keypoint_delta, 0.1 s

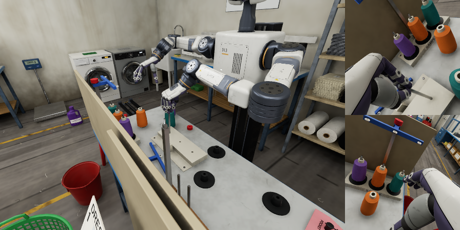R -157 298 933, -8 94 -32, -90 -21 -38, 96, tips 15 -12 123, 21 106 124, 4 106 125, -13 107 122, -28 104 102. L -31 376 714, -9 100 2, 98 9 19, 0, tips 16 -37 124, 24 -49 125, 6 -51 125, -10 -42 59, -22 -40 54. Camera 535, -2 49 87, 100 4 0

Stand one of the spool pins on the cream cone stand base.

R500500500 L498501505503500496502500496t500496499i499502499m500501499r500500500l500500500
